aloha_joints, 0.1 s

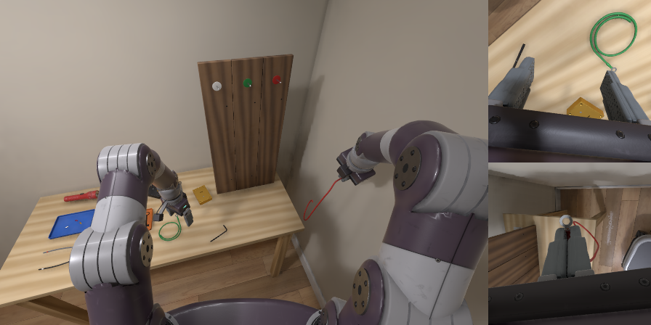R joints 20 7 16 105 0 26 -132, 481 -340 401, 40 -15 -90, -86 -40 -32, 6. L joints 8 40 23 88 0 29 -40, 474 249 170, -1 0 -100, 52 86 -1, 84. Torso joints 791. Base. Camera 25 -1 911, 72 -1 -70, -1 -100 0
[0.146, 0.701, 0.404, 1.544, 0.007, 0.499, -0.694, 0.89, 0.347, 0.130, 0.277, 1.832, -0.002, 0.457, -2.305, 0.06, 0.791, 0.000, 0.000, 0.000]

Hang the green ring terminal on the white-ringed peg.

[0.161, 0.736, 0.388, 1.500, 0.007, 0.521, -0.865, 0.86, 0.347, 0.130, 0.277, 1.832, -0.002, 0.457, -2.305, 0.00, 0.791, 0.000, 0.000, 0.000]
